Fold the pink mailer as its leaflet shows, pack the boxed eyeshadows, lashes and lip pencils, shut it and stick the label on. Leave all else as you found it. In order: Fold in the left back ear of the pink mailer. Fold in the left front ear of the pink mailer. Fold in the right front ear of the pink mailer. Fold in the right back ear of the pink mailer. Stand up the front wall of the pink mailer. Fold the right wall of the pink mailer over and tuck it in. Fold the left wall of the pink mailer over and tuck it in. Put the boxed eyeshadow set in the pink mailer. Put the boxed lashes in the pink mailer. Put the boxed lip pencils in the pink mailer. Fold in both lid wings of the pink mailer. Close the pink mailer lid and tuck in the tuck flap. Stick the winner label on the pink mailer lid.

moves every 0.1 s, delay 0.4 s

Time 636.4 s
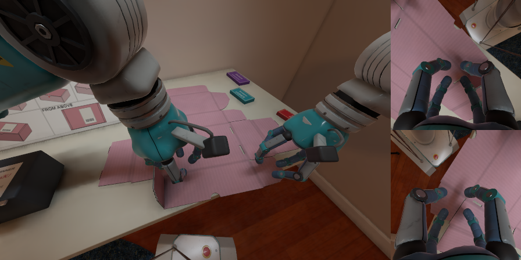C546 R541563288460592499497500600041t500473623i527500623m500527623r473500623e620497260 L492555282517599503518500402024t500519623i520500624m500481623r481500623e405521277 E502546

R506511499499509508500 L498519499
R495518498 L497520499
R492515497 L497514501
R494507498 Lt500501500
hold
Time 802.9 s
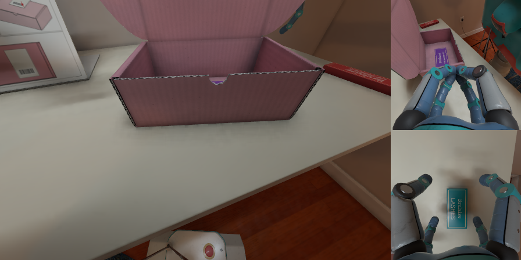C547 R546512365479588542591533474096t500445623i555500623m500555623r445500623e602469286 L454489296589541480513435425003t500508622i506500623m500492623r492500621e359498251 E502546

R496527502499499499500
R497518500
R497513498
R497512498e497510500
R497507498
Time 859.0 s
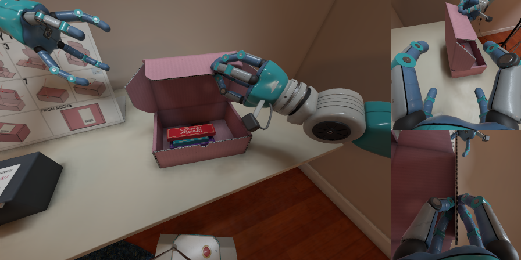C546 R511525320416481551542418538000t500494623i508500622m500508623r493500622e605526246 L447519325589546497532435431108t500561623i561500623m500439623r439500623e371516258 E502546

R497501498t500497500i503500500m500503500r497500500
R497501498t500496499i503500499m500503499r496500499
R497501499499500500500t500487500i512500500m500511500r488500500
R498500499498500500500t500480500i522500499m500522499r479500500
R498498498493500498500t500476500i533500498m500531498r474500500
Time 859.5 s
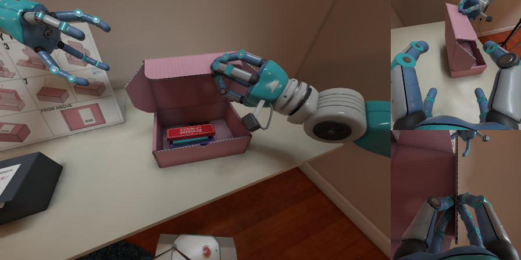C546 R511525320416481551542418538004t500492623i510500623m500510623r492500623e605526246 L447519325589546497532435431108t500561623i561500623m500439623r439500623e371516258 E502546

R498495497487500497500t500474500i540500495m500529499r472500500
R497493497485500498500t500473500i544500492m500527500r472500500
R496493496484500498500t500474500i543500490m500524501r473500500
R495493495484500497500i513500501r481500500
R495493495485499497500i495500505m500509500
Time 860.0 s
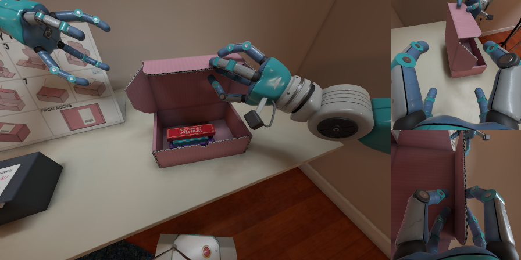C546 R511524320416483552541418540033t500476623i525500623m500523623r478500623e606525246 L447519325589546497532435431108t500561623i561500623m500439623r439500623e371516257 E502546

R495493495485499497500i487500507
R496492495484499497500i490500504
R498491493483498496500
R500489493482498496500e535456511
R501489494482499496500
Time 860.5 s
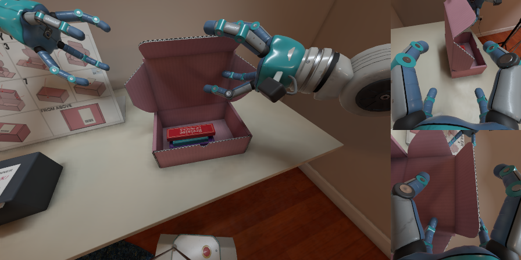C546 R511520319415504553537433564107t500440623i571500619m500560623r441500623e608525246 L447519325589546497532435431108t500561623i561500623m500439623r439500623e371516258 E502546

R502488494483499496500
R510486491486498496500
R519484488490498496500
R525483489491500497500e544449478
R525486492490501497500e538457473
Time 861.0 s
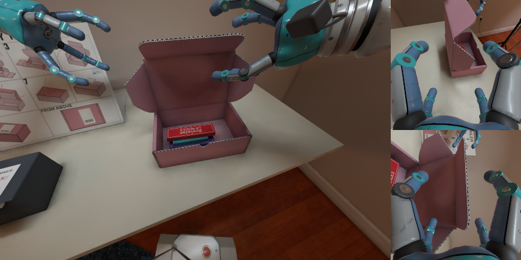C546 R515515318417526549535455582108t500439623i562500623m500561623r439500623e611517252 L447519325589546497532435431108t500561623i561500623m500439623r439500623e371516257 E502546

R518496503485499498500e525468481
R512504513481497499500
R510508519481496499500
R510508518481496499500
R509507516481495500500
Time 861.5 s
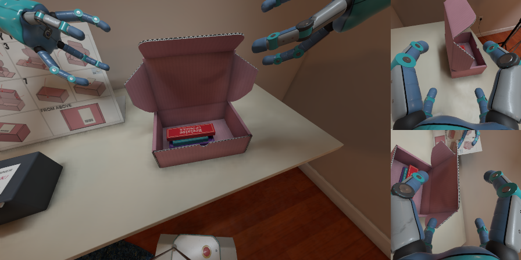C546 R528506314417540540532476592108t500439623i562500623m500561623r439500623e624497253 L447518325589546497532435431108t500561623i561500623m500439623r439500623e371516258 E502546

R510507517482495500500e495504506
R510508518481495499500
R510508517481495499500
R509508516481495499500
R509509517481495499500
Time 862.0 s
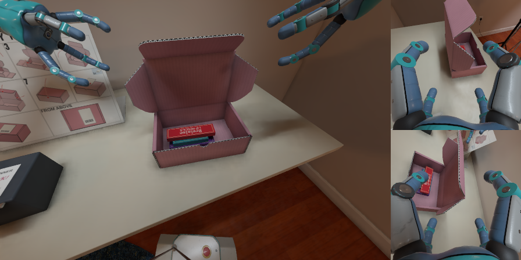C546 R536509322415550518524506597108t500439623i562500623m500561623r439500623e623491259 L447519325589546497532435431108t500561623i561500623m500439623r439500623e371516257 E502546

R510508518482495499500
R510508517482495499500
R509508514483495499500
R508508512484495499500
R505505507488497499500
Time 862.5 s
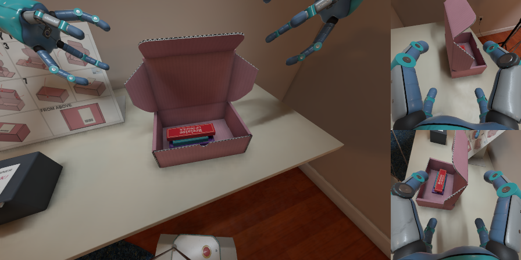C546 R542511331415552494516536592108t500439623i562500623m500561623r439500623e614490270 L447518325589546497532435431108t500561623i561500623m500439623r439500623e371516258 E502546

hold
hold
hold
R496501498t500499500i501500500m500501500r498500500 L499503501t500501500i501500500m500499500r499500500
R487504500501499503500t500496500i503500500m500504500r496500500 L505504502502499497500t500504500i504500500m500496500r496500500
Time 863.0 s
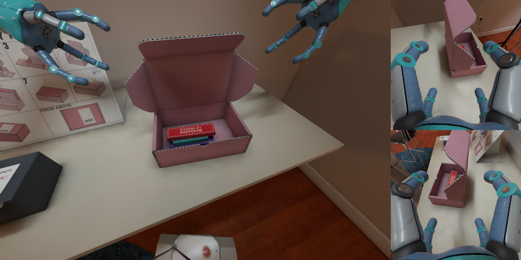C547 R548515340416546470507564576108t500439623i562500623m500561623r439500623e599488282 L447518325589546497532435431108t500561623i561500623m500439623r439500623e371516257 E502546

R478508501501498507500 L512504502504499493500
R473510502501498508500 L515505503505499491500
R473509501501499508500 L515505504505499492500
R475505496501500506500 L516504503503499494500
R479503492500500503500 L517503501
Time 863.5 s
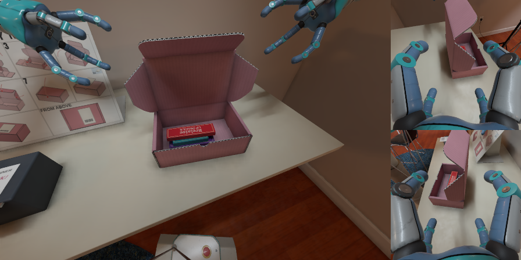C546 R548515341416545469507565576109t500438623i562500623m500561623r439500623e596488283 L448519325589546498532435431109t500561623i561500623m500439623r439500623e372517257 E502546

R480502491500500502500 L518503500501500498500
R479501491 L518504501500500497500
R479501491500500500500 L517503502
R480500492 L518502502
R479500493 L518502502
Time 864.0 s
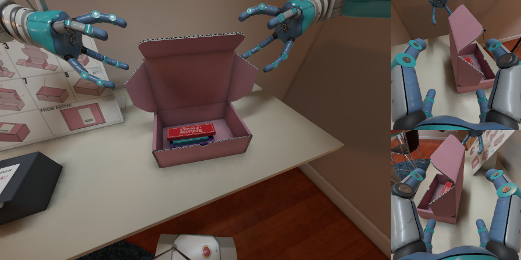C546 R535519342411533468496564577116t500435623i565500623m500565623r436500623e587493286 L457519327594534502525437427116t500565623i565500623m500435623r435500623e378523257 E502546

R480500493e500499500 L517502502
R487501495e502497500 L510501501500500500500
hold
R498501497 L498502500
hold
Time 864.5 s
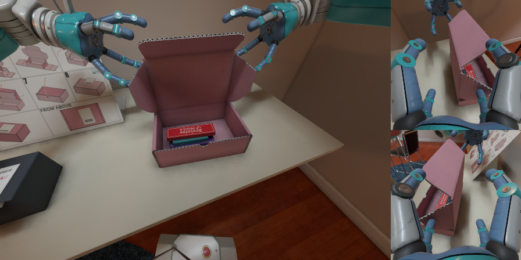C546 R525519340411532467494564577116t500435623i565500623m500565623r435500623e585497285 L468520328595532502523436427116t500565623i565500623m500435623r435500623e384525260 E502546

Rt500506500i495500500m500496500r506500500 Lt500495500i496500500m500503500r506500501
R498502495t500514500i487500500m500488500r513500500 L499504498t500487500i488500500m500511500r513500501
R498503492501500500500i487500500m500488500r513500500 L500505496501500500500m500511500
R498504491i487500500m500488500r514500500 L501506494i489500500m500511500r512500500
R498505492501501500500t500504500i487500500m500488500r514500501 L501505494501500500500t500496500i488500500m500511500r512500500
R497506492502501500500t500503500i494500500m500488500r514500501 L501506494502500499500t500497500i488500500m500511500r512500500
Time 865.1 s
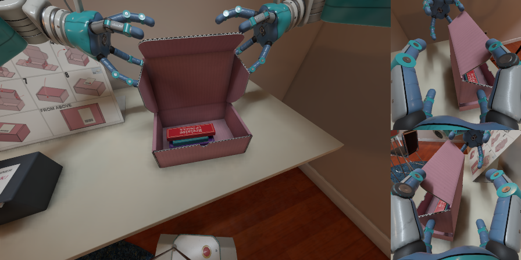C546 R521519339411532467495564577116t500435623i565500623m500565623r434500623e585496285 L472520328595532502523436426116t500565623i565500623m500435623r433500623e385525261 E502546

R498506491503500500500t500505500i495500500m500495500r512500501 L501508493502499500500t500496500i495500500m500510500r512500500
R498506491503500500500t500507500i496500500m500495500r505500500 L500508493502499500500t500494500i495500500m500505500r511500500
R498507491502500501500t500509500r505500500 L500508493503500500500t500493500m500504500r505500500
R498507492502500501500t500503500i492500499m500491499r508500499 L500508494t500493500r505500500
R498508492503500500500t500516498i474500494m500474494r527500494 L500509494502500500500t500492499i483500497m500518497r517500498
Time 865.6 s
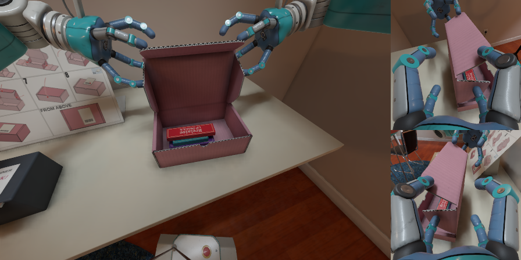C546 R521521336411532468495562578084t500449623i545500623m500546623r450500623e588499283 L473522326595532503523438425085t500551624i546500623m500452624r448500623e385526259 E502546

R498508492504500500500t500528493i461500485m500462485r540500485 L501510494504500500500t500479495i467500489m500533489r534500490
R498509492504500500500t500525493i468500487m500468487r535500487 L501510493504500501500t500476493i463500485m500537485r537500487e518505508
R499510492505501500500t500516496i482500494m500482494r519500494 L500509494504500501500t500488497i482500494m500518494r520500494e517504509
R499510492505501501500t500504500i499500503m500498502r503500502 L501510494505500500500t500496500i495500501m500506500r507500500
R499511492505500500500t500499501i506500505m500504504r497500503 L501512494505500500500t500501501i503500504m500498503r499500503
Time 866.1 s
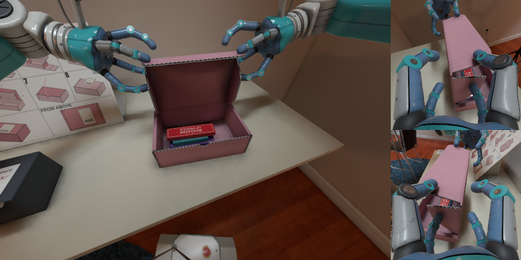C546 R521524332410532470494558581065t500456623i535500622m500535622r461500622e591502280 L474525322594533504524442422068t500543623i540500623m500461623r459500623e384528255 E502546

R498513492505500500500t500497501i509500505m500508505r493500504 L501514494505500501500t500503501i507500505m500495504r495500504
R498514490509500501500t500497501i510500504m500509504r492500504 L502515492508500503500t500504501i509500504m500493504r492500504
R500512487514501501500t500497501i508500503m500507503r493500503 L502514489513499504500t500503501i508500503m500493503r492500503
R500511485517501501500t500498501i507500502m500506502r494500502 L501513486516499504500t500502501i507500502m500494502r494500502
R500511485517501501500t500499500i505500501m500505501 L500513486516499504500t500502501r495500502
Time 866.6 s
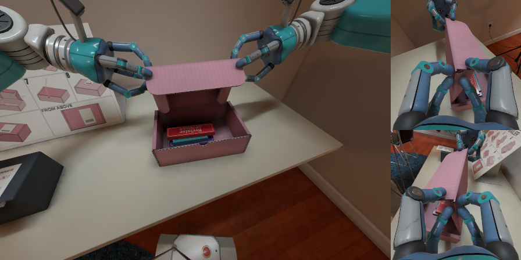C546 R522528329410533473493551586030t500470621i514500617m500514617r484500618e595505277 L475528319594533507524450417030t500529621i514500617m500485617r483500617e385531251 E502546

R500511486517500501500t500499500i504500501m500504501r496500501 L500513487516500504500i504500501m500496501
R501511487516500501500t500499500i503500501m500504501 L500513487515500504500t500501500i503500501r497500501
R500507491510501500500i503500501r497500501 L499510492509500503500i503500501m500497501
L498506497503500501500r498500501
hold
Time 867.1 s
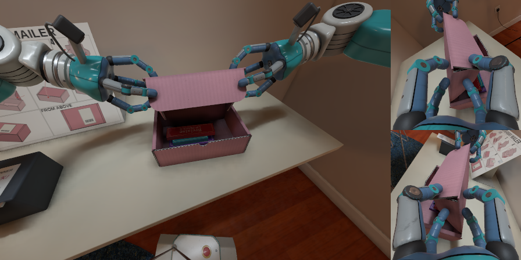C546 R523533323408536482493529596047t500463623i525500622m500524622r474500622e602511268 L476534313592537517528472408046t500536623i524500622m500476622r473500621e382534242 E502546

Rm500501500r499500500 Lt500499500m500499500
Li501500500r499500500
Ri501500500 Lm500499500
hold
hold
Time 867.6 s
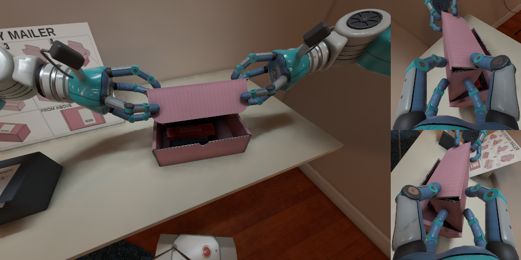C546 R524535319408537489494514599053t500461623i528500623m500528623r470500623e606513262 L477536309590538522529486405051t500538623i528500623m500473623r470500623e381534237 E502546

Re507497495 L495503500501500500500
R499503497503502497500t500501500 L483503495503499502500t500496499i496500499m500504499r505500499
R500504495505504494500t500499500 L471502491504497505500t500493499i492500498m500508498r508500498e499500500
R501505492506505493500t500498500i502500500m500502500r498500500 L469501492504495507500t500493499r509500498
R501505493505506493500t500497500i503500500m500503500r497500500 L475499497503494508500t500498501i507500501m500492501r495500501
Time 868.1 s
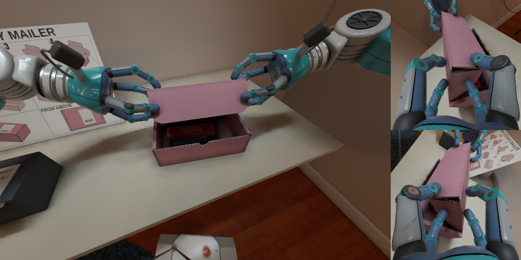C546 R524535319408537489494514599053t500461623i529500623m500528623r469500623e606513262 L477536309590538522529486405053t500538623i529500623m500472623r469500623e381534237 E502546

R501506496497507491500t500497500i505500500m500505500r495500500 L485498504501491511500t500500501
R500506498489507490500t500492500i514500500m500514500r487500500 L493497509499489513500
R499504498490505492500t500488500i516500500m500518500r481500500 L497498509499491509500
R498503498495502496500t500488500m500517500r484500500 L497501504
Rt500491499i508500500m500509500r493500500
